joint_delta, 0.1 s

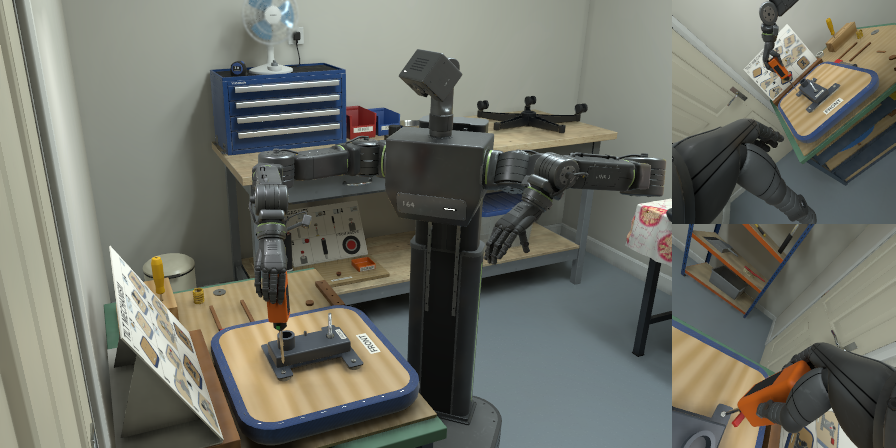R joints 95 34 -91 65 88 -55 3, 693 -175 274, 4 -3 -100, 88 48 2, 34, tips 22 12 103, 17 60 106, 2 57 105, -10 56 101, -23 55 91. L joints 125 79 -108 123 104 -64 0, 431 251 330, 0 0 -100, -71 70 0, 81, tips 13 10 103, 18 -89 104, 3 -90 105, -11 -90 102, -24 -88 86. Torso joints 728. Base. Camera 1722 402 890, -86 -37 -36, -39 92 -1

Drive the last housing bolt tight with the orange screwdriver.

R555528487541505460541485t500556467i499467484m502485493r501495499l500500500 L501501501501500499501500 B500500500
